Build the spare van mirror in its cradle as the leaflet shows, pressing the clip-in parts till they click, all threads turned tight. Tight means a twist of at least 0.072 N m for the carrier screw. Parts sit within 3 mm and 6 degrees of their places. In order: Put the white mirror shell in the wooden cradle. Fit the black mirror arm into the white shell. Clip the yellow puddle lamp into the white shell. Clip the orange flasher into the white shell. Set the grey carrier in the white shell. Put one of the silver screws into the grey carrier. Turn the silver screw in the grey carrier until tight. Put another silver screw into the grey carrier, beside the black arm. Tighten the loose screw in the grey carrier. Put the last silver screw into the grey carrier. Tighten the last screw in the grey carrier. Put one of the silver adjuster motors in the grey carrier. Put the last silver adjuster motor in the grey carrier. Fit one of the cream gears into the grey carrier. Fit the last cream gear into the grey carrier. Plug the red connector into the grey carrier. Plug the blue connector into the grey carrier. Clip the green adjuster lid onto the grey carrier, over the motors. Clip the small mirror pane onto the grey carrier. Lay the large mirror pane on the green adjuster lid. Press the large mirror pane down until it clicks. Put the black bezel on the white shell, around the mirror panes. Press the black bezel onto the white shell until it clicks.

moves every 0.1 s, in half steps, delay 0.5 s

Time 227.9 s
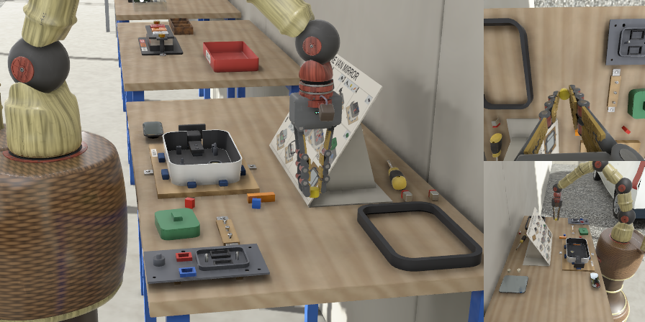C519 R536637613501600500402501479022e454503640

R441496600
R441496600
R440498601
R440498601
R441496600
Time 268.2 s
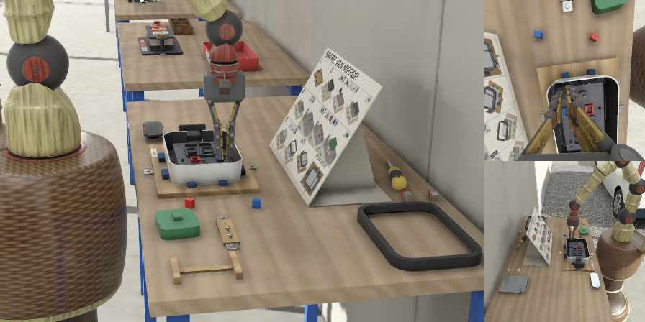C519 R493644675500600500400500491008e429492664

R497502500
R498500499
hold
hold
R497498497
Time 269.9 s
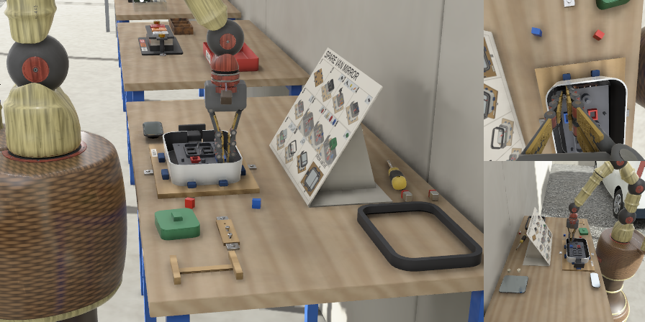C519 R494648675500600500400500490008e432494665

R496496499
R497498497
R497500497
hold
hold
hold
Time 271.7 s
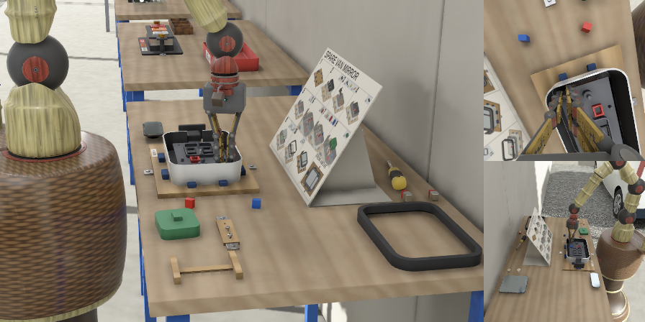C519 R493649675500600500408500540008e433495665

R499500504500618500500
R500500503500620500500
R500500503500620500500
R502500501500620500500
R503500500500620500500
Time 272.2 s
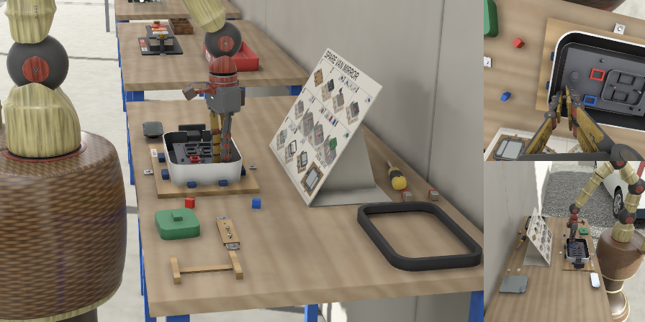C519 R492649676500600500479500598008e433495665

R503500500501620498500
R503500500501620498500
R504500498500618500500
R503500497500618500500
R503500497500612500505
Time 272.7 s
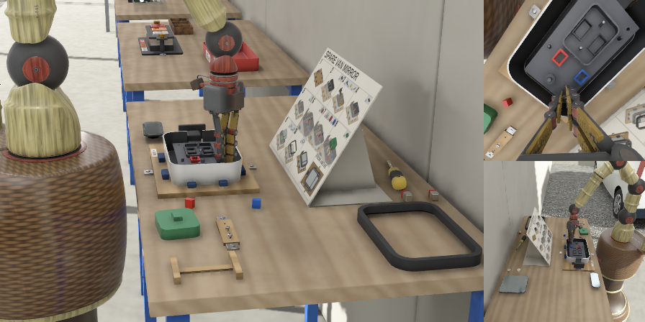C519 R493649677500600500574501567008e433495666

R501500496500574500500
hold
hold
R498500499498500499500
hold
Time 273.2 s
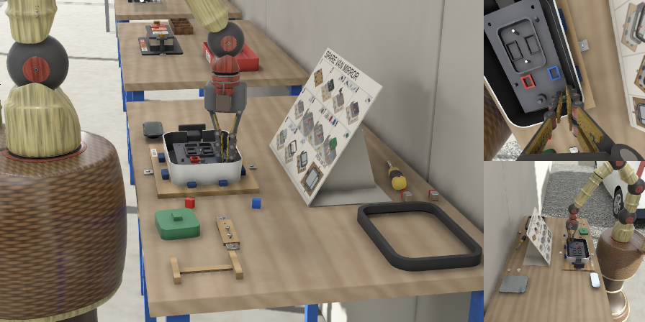C519 R494649677500600500595500470008e434495665

R497498500500492500500
R496498502500452500500
R495496503500410500500
R492496503500386500500
R492496501500382500500
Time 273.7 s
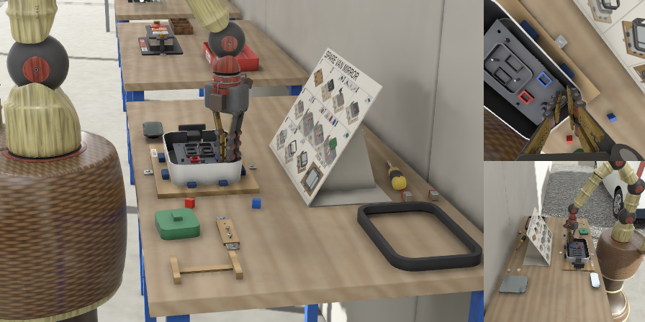C519 R494649677500600500586500449013e434495666

R491498498500382500500
R493498496500382500500
R494498495500382500500
R495498493500380500500
R495496493500380500500
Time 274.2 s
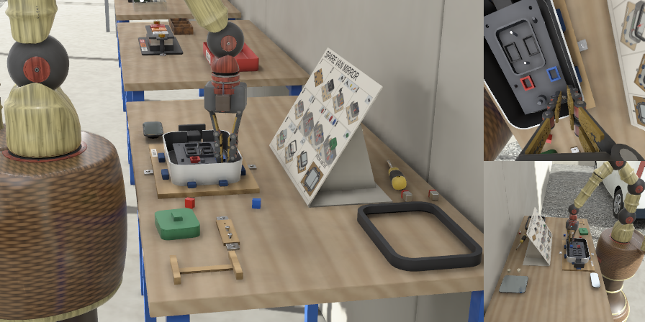C519 R493649678500600500600500509013e433495666

R497496495500382500500
R498498493500382500500
R499498492499380502500
R501498493499380502500
R502496494500382500500
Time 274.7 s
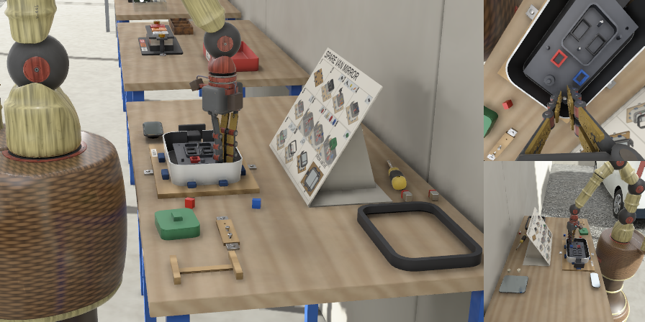C519 R492649677500600500532500595013e432495665

R502496494500382500500
R504496495500380500500
R505498497500380500500
R505500497501390498494
R503498497501428498500
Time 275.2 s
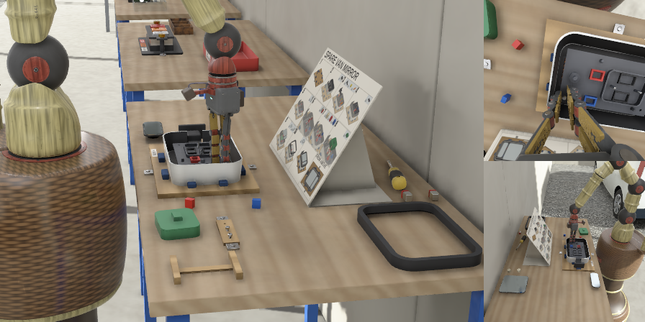C519 R492649675500600500434500575013e433495665

R498498499500470500500
hold
hold
hold
hold
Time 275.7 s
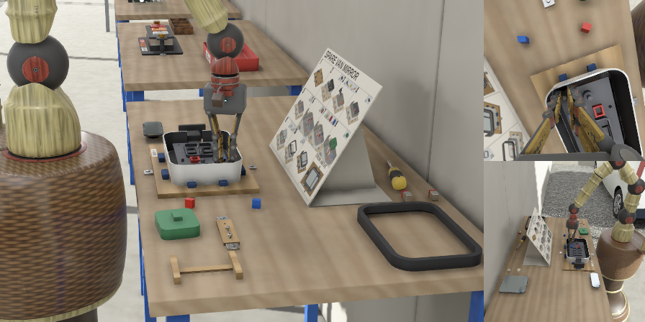C519 R494649675500600500400500496013e434495664

R498496499500500500497
R497496500500508500500
R496496499500546500500
R492498501500590500500
R492498501500614500500
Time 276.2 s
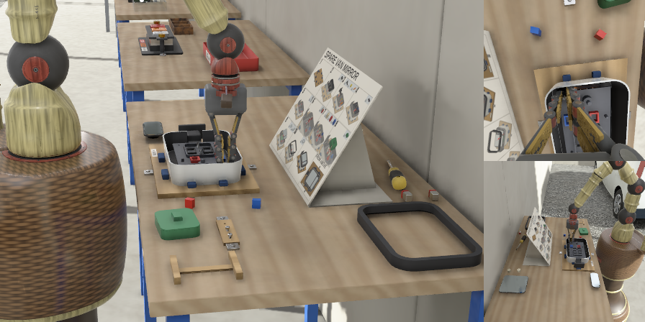C519 R494650675500600500400500490008e434495665

R492498503500618500500
R493498505500618500500
R495498506500620500500
R496500505500620500500
R498500506500618500500
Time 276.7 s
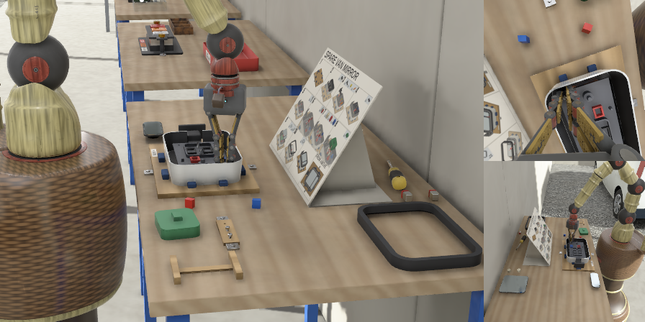C519 R493650675500600500405500531008e433495665

R498500506500618500500
R500500506500620500500
R502500504500620500500
R502500504500618500500
R503500503500618500500
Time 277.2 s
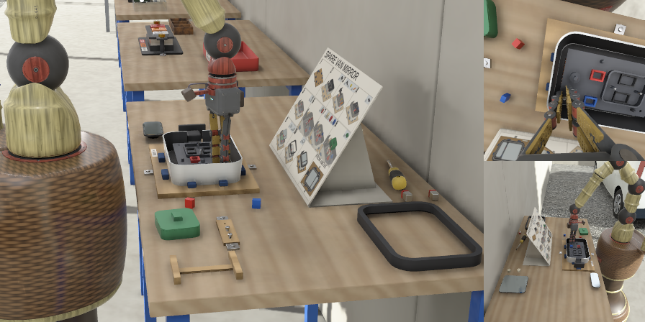C519 R492650676500600500479500598008e433495665

R504500501500620500500
R506502500500620500500
R506502500500620500500
R505502497500620500500
R504502495500612500505
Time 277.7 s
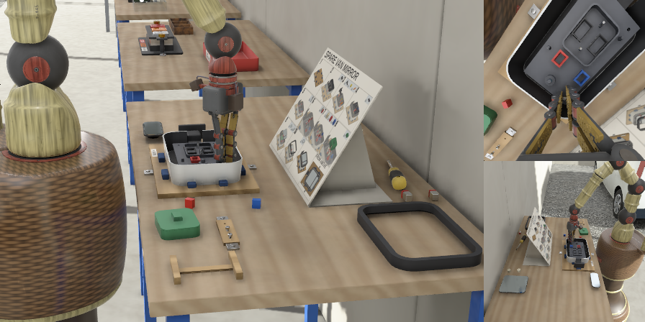C519 R492650678500600500581500559008e434495666

R503502497500572500500
R500502497500530500500
hold
hold
hold
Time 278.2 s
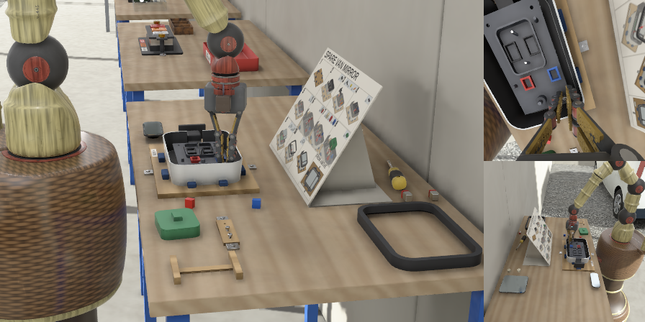C519 R494650678500600500595500470008e435495666

hold
hold
R496500499500452500500
R493496499500406500500
R490496499500382500500
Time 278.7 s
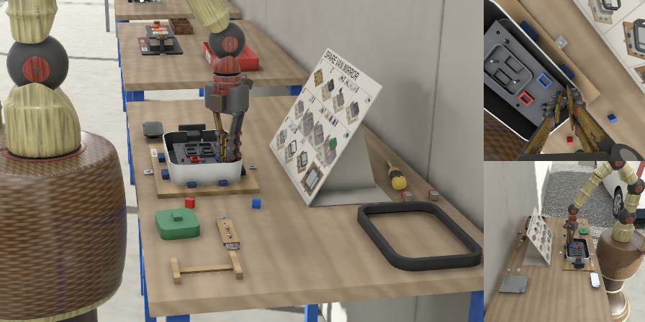C519 R494650678500600500586500449012e435495666

R490496499500380500500
R491496498500380500500
R493498496500382500500
R494498495500382500500
R494498495500380500500
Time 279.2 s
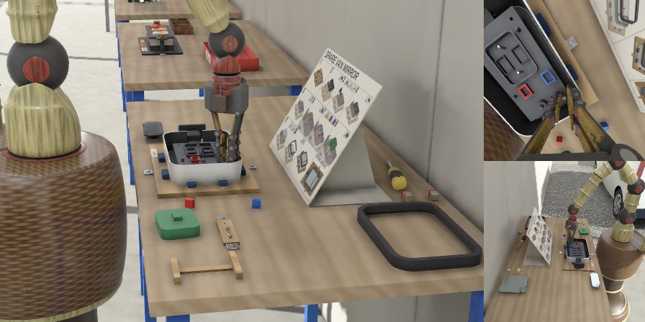C519 R494649678500600500599500487013e434495666

R495496493500380500500
R495496493500382500500
R498496493500382500500
R498498493500380500500
R501498493500380500500
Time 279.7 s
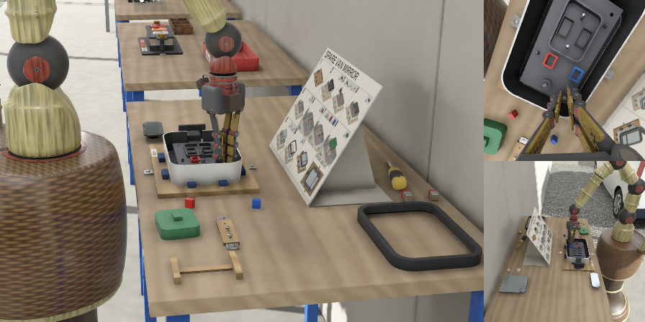C519 R492649677500600500560500580013e433495665

R501498493500382500500
R504498493500382500500
R504498495498380499500
R505498497498380499500
R504498498500388500494
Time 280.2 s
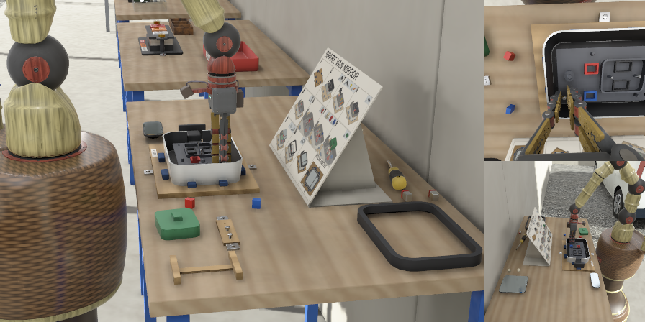C519 R492649676500600500461500592013e433495665

R503498497500428500500
hold
hold
R497498500500500500500
hold
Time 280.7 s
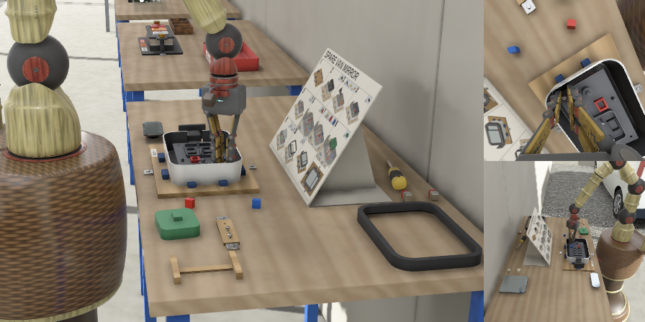C519 R493649675500600500400500503013e434495665

hold
R497496500500500500497
R497496500500508500500
R496496502500546500500
R493496502500588500500
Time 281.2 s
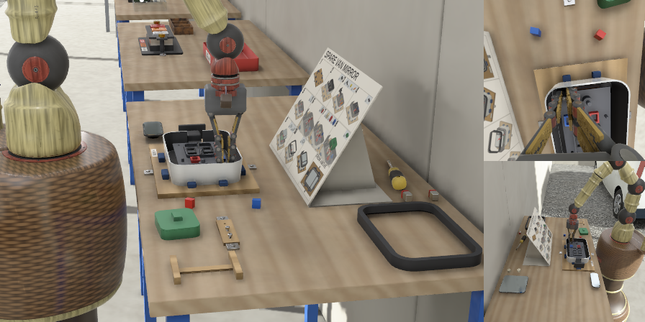C519 R494650674500600500400500490008e434495665

R493498502500614500500
R493498502500620500500
R495498503500620500500
R496498505500618500500
R498498506500618500500
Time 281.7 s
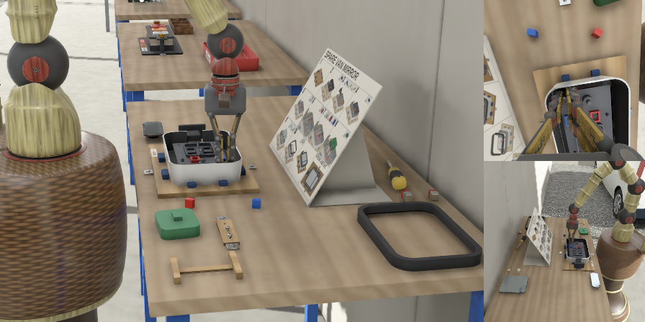C519 R493650675500600500402500521007e433495665

R498498506500620500500
R500496506500620500500
R502496504500620500500
R503496503500618500500
R505496504500618500500
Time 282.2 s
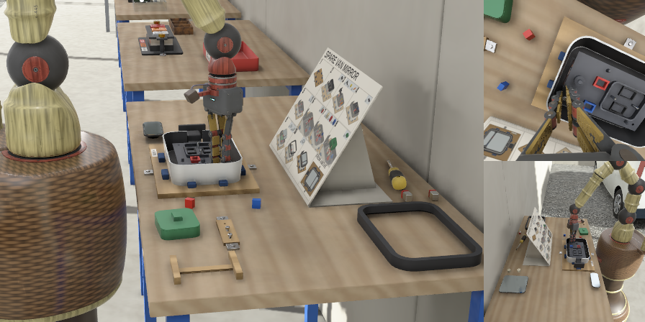C519 R492650676500600500459500591007e433495665

R506496502500620500500
R506496502498620499500
R506496500498620499500
R506496500500620500500
R505498497500620500500
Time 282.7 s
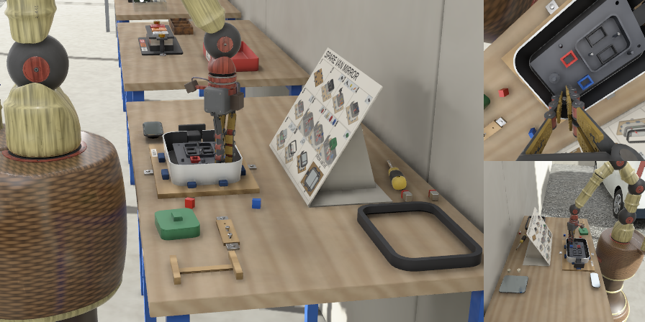C519 R492650677500600500558500581007e433495666

R505498497500612500505
R503498497500572500500
R498498499500530500500
hold
hold
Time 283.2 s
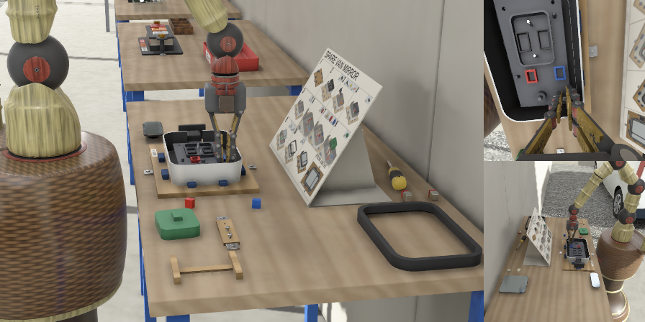C519 R494650678500600500599500490007e434495666

hold
R498498499500492500500
R496498499500452500500
R494496500501410498500
R492496501501386498500
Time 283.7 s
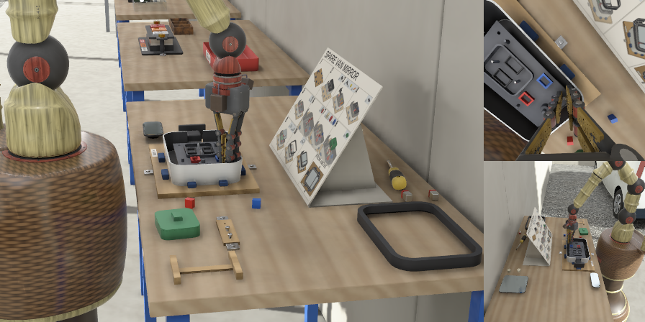C519 R494649678499600500586501449012e435495666

R490496499500382500500
R491498498500382500500
R493498496500382500500
R494498495500380500500
R494496495500380500500
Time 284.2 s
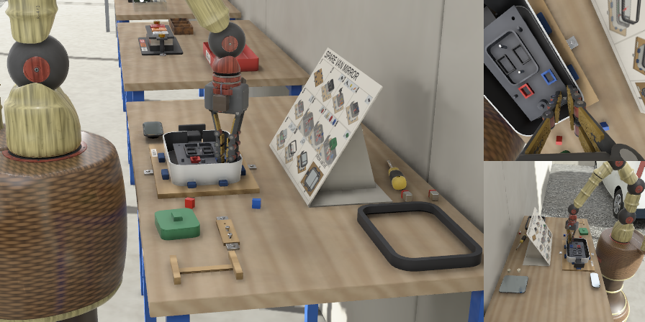C519 R494649678500600500599500488013e434495666

R495496493500382500500
R497496492500382500500
R498498493500380500500
R500498494500380500500
R501498493500382500500
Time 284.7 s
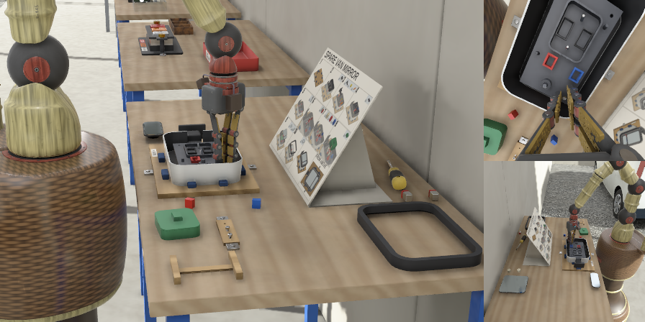C519 R492649677500600500551500586013e433495666

R501496493500382500500
R502496494500380500500
R504498495500380500500
R505498497500382500500
R505498497500390500494
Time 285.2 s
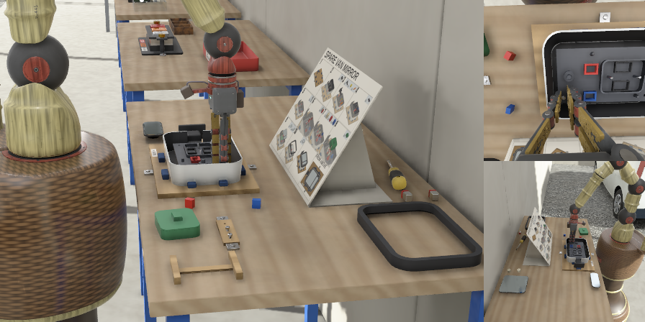C519 R492649676500600500461500592013e433495665

R503498497501428498500
R498498499501470498500
hold
hold
hold
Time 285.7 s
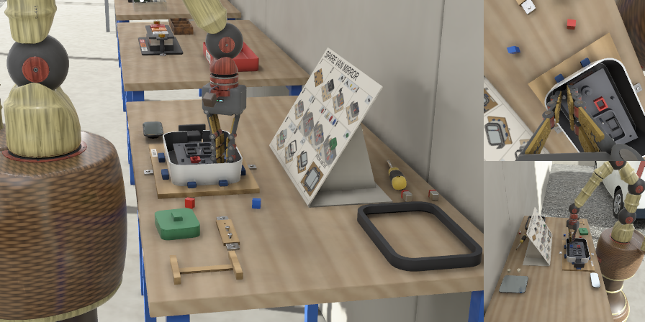C519 R493649675500600500401500513013e434495665

hold
R498498499500500500497
hold
hold
R496498499500546500500
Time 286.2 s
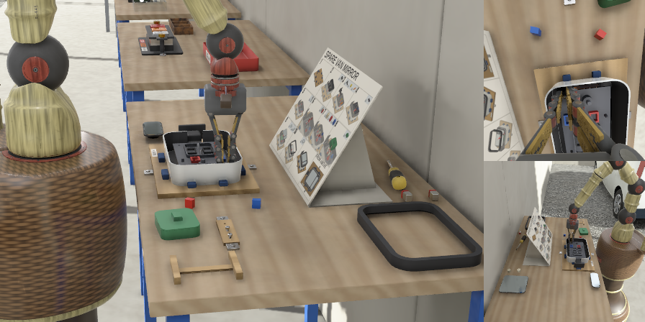C519 R494650675500600500400500490008e434495664

R493498502500592500500
R490498502500618500500
R492498503499620502500
R492498503499620502500
R493498505500618500500
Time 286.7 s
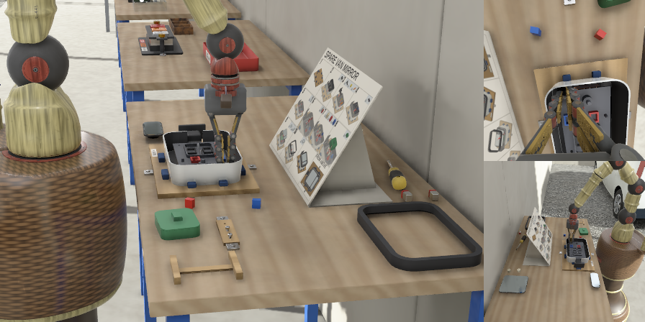C519 R493650675500600500400500501007e434495664

R495498506501618498500
R498498506500618500500
R499498507500620500500
R499498507500620500500
R500498506501620498500
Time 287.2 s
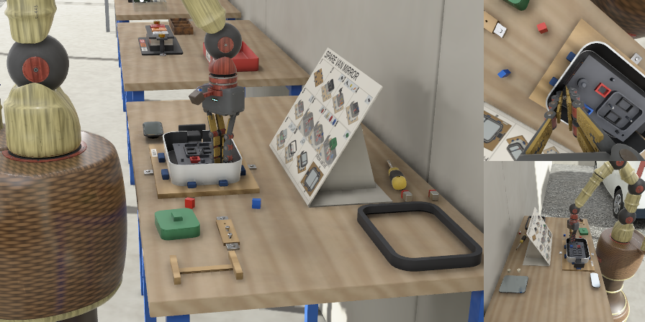C519 R492650675500600499441500581007e433495665

R502498504501618498500
R503498503501618498500
R505498504501618498500
R506498502501620498500
R506498500501620498500
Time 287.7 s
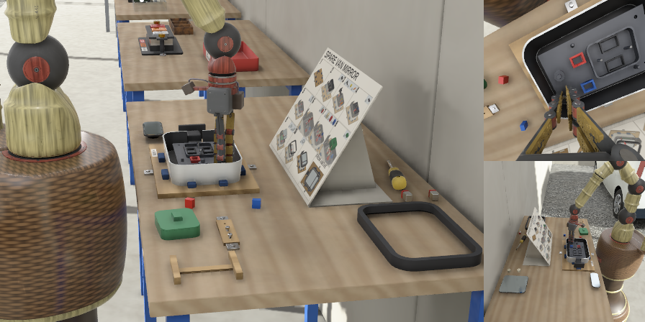C519 R492650677500600499541501591007e433495666

R505498497501620498500
R505498497500610500505
R503498497500572500500
hold
hold
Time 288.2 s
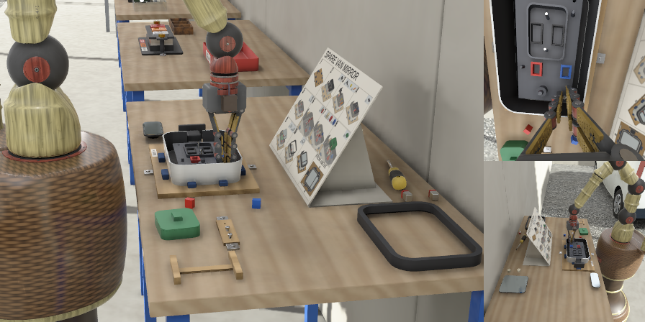C519 R493650678500600500600500500007e434495666

hold
R497498500500500500500
R497498500500492500500
R496498499500454500500
R494496500501410498500
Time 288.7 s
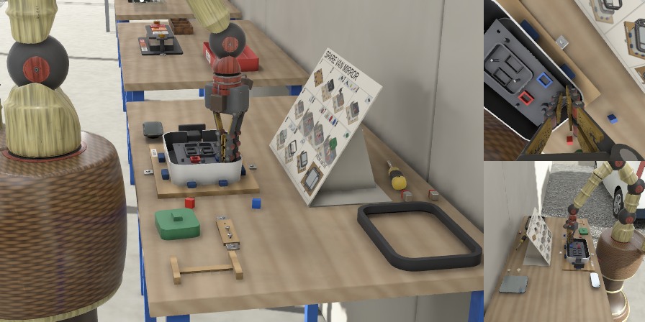C519 R494650678500600500586500449012e434495666

R492496501501386498500
R492496501500382500500
R491498498500382500500
R493498496500380500500
R492498493500380500500
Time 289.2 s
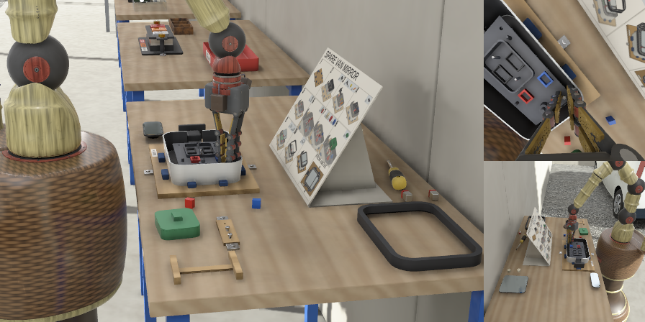C519 R494649678500600500595500468013e434495666

R494496495500382500500
R495496493500382500500
R498496493500380500500
R498498493500380500500
R498498493500382500500
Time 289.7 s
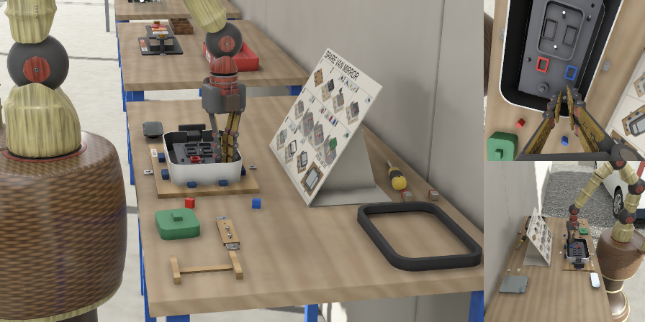C519 R492649677500600500568500573013e433495666

R501498493500382500500
R501496493500380500500
R504496493500380500500
R504498495498382499500
R505498497498382499500
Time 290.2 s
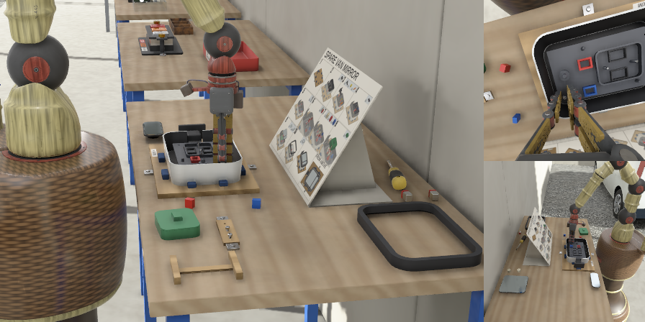C519 R492649676500600500481500598013e432495665

R504498498500388500494
R503498497500428500500
R500498497500470500500
hold
R497498500
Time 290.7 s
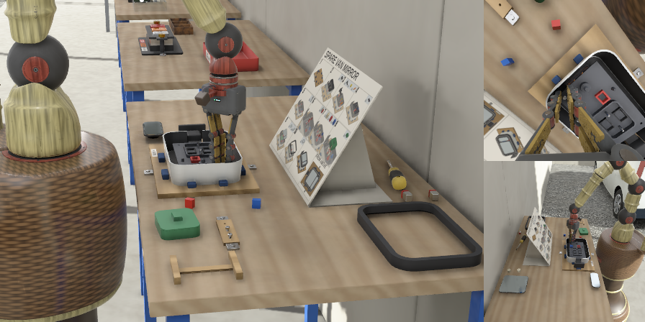C519 R493649675500600500405500533013e433495665

hold
hold
R497498500501500498497
R497498500501508498500
R494498500500546500500
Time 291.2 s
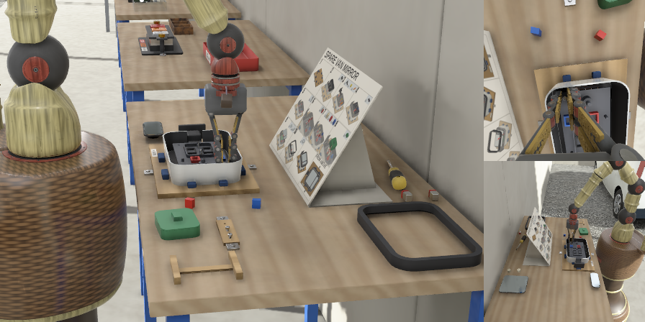C519 R494650674500600500401500490009e434495665

R493498502500590500500
R492498503500614500500
R492498503500618500500
R493498505500620500500
R496498505500620500500
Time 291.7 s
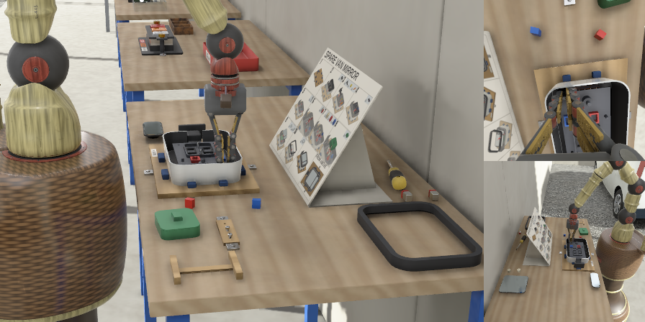C519 R494650674500600500400500495007e433495664

R498498506501618498500
R500498506501618498500
R500498506501620498500
R503498505502620501500
R505498504503618500500
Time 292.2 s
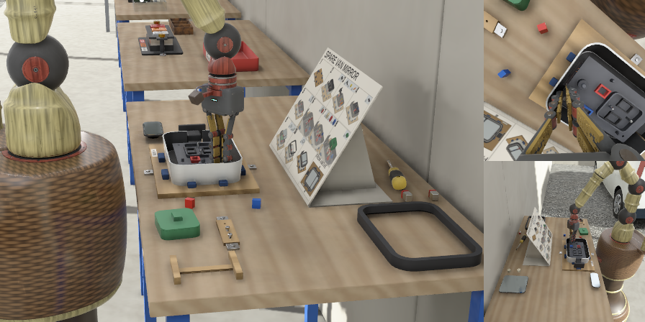C519 R492650675500600499441501581007e433495665

R506498502501618498500
R507498501500620497500
R507498501500620500500
R506498500500618500500
R507498498498618499500
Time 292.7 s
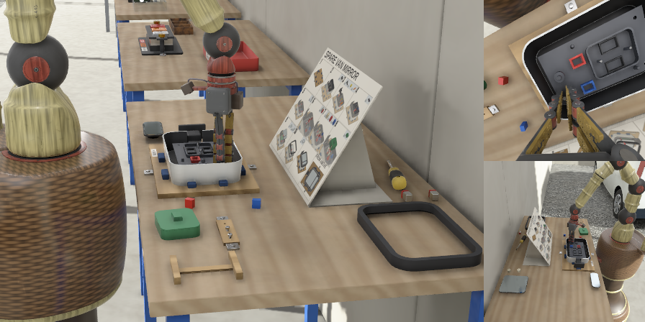C519 R492650677499600500550501587007e433495666

R505498497500620497500
R504498495500612497505
R501496496500572500500
R500498497500530500500
hold
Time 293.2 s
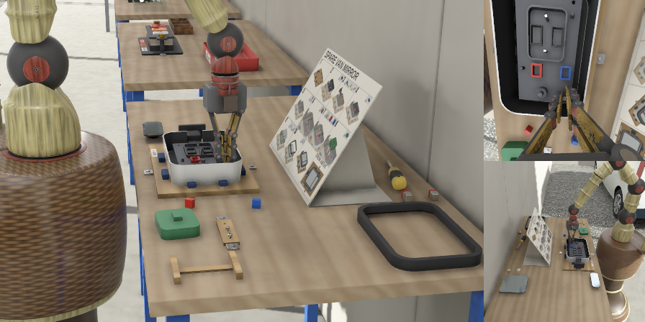C519 R494650678499600500600501501007e434495666

hold
R498498499
hold
hold
R496498502500452500500
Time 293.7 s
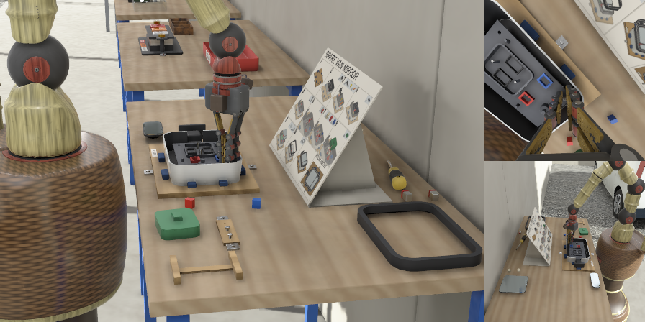C519 R494650678500600500586500449008e434495666

R493496502500406500500
R492496501500382500500
R491496498500382500500
R491496498500382500500
R493498496500382500500
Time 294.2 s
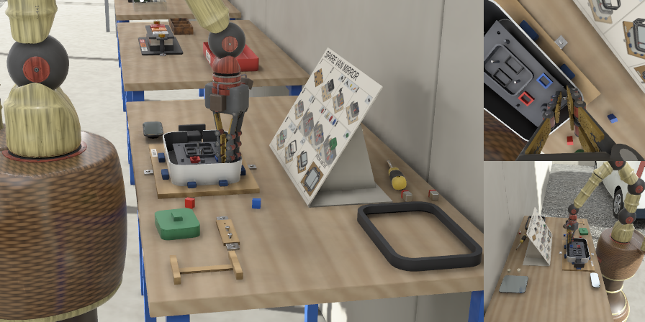C519 R494649678500600500595500468012e434495666

R494498495500380500500
R495498493500380500500
R495496493500382500500
R495498493500382500500
R498498493500380500500
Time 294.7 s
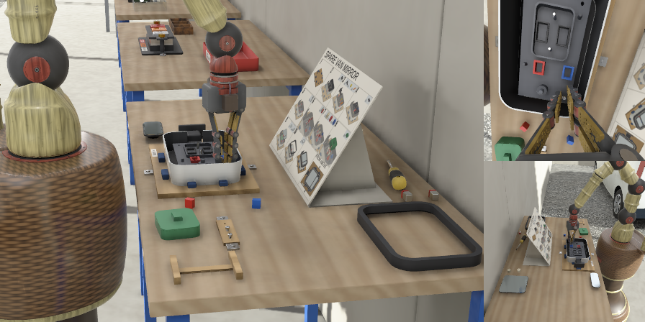C519 R493649678500600500582500557012e433495666

R498498493500380500500
R501496493500382500500
R501496493500382500500
R502496494500380500500
R504498495500380500500
